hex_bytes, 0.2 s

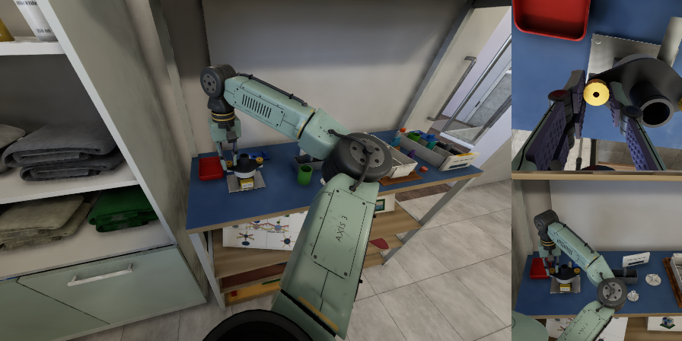R -91 346 480, 0 100 0, 93 0 38, 23. Camera 450, 0 63 78, 100 0 0

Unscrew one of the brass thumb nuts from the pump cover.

8057FD7FF8057FD288D94
